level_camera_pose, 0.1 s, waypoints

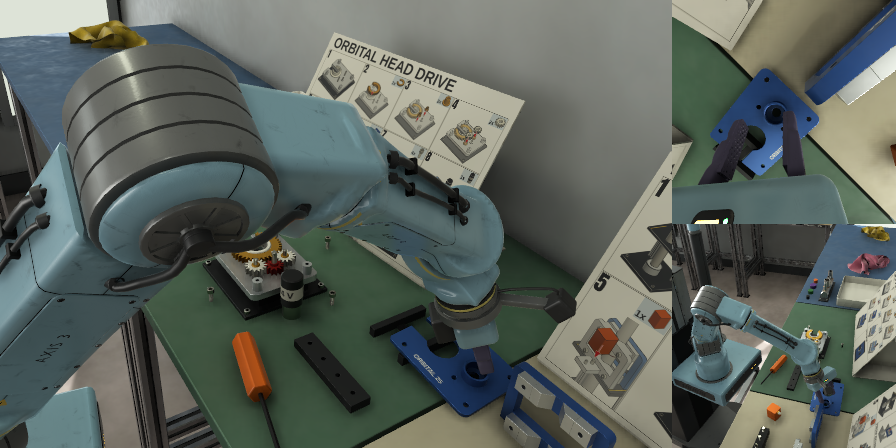R 197 485 513, 36 93 10, 0 10 -99, 43. Base. Camera 542, 3 52 85, 100 -5 0
R549621378536593510500510401043 B500500500

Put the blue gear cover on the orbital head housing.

R548623378535594504486510401043
